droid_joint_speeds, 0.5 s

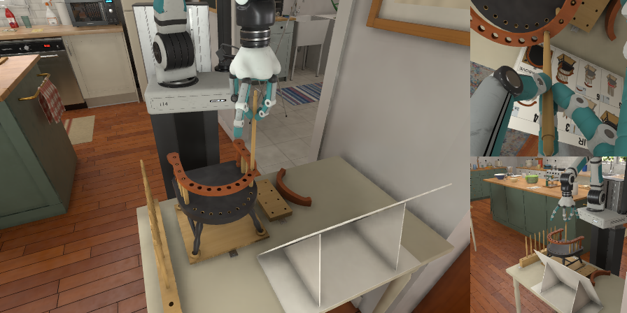R joints -25 4 114 1 60 -51, 465 193 401, 2 3 -100, 27 96 4, 3, tips 0 -9 145, 90 -29 145, 5 7 146, -6 8 146, -90 -29 145. Torso joints 712. Base. Camera 996 66 662, -81 12 -58, 15 99 0

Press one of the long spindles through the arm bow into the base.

[0.00, 0.12, 0.11, 0.00, -0.22, -0.01, 0.90, 0.000, 0.000, 0.000, 0.000, 0.000, 0.000, 0.000, 0.000, 0.000, 0.000, 0.000, 0.000, 0.000, 0.000, 0.000, 0.000, 0.000, 0.000, 0.000]
